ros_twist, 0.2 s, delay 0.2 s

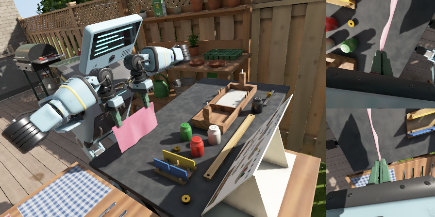R 371 -154 1001, 10 0 -100, 100 0 10, 2. L 374 20 1004, 8 1 -100, -100 -1 -8, 2. Base. Camera 1030 -558 1425, -61 64 -47, 77 62 -17

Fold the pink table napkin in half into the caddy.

right_twist: {linear: {x: 0.000, y: 0.000, z: 0.000}, angular: {x: 0.00, y: 0.00, z: 0.00}}
right_gripper: {position: 0.000}
left_twist: {linear: {x: 0.000, y: 0.000, z: 0.000}, angular: {x: 0.00, y: 0.00, z: 0.00}}
left_gripper: {position: 0.000}
cmd_vel: {linear: {x: 0.000, y: 0.098}, angular: {z: 0.01}}
